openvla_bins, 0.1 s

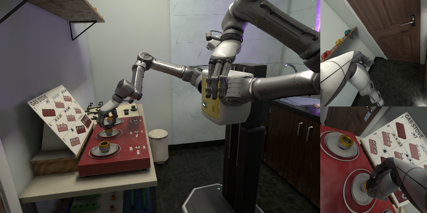R -288 106 1094, -8 89 44, -83 19 -53, 31, tips 15 27 134, 26 73 135, 7 75 135, -12 46 60. L 176 -52 599, 4 96 29, 53 -26 81, 104, tips 9 10 133, 25 -112 135, 6 -113 135, -11 -113 131. Base. Camera 535, -4 -96 -28

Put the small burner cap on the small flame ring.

128 129 129 119 130 123 40 128 128 128 128 128 128 128 128 128 128 128 128 128 128 128 128 128 128 255 128 128 128 128 128 128 128 128 128 128 128 128 128 128 128
